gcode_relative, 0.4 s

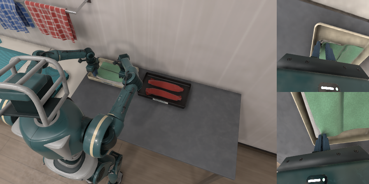R 578 -84 52, -8 -1 -100, 100 -1 -8, 3. L 570 162 45, -3 -1 -100, 100 1 -3, 18. Base. Camera -154 -472 1122, 52 21 -83, 33 -94 -3

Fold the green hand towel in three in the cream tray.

T1 G91 G1 X0.0 Y0.0 Z0.0 A0.0 B0.0 C0.0 S0.0
T2 G91 G1 X2.2 Y0.1 Z-1.1 A0.0 B0.0 C0.0 S18.1
